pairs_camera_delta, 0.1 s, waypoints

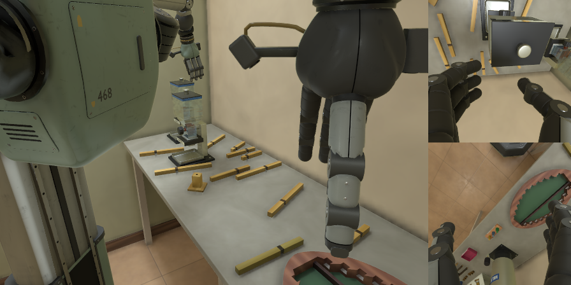R 109 36 274, 3 93 37, 27 -37 89, 126, tips 0 -75 145, 23 74 147, 0 74 147, -23 74 147. L -96 -310 1336, 11 80 59, -46 -49 74, 52, tips 0 35 145, 23 -33 146, 0 -34 147, -23 -33 146. Base. Camera 1441, -4 -93 -38

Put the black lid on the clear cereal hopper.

done
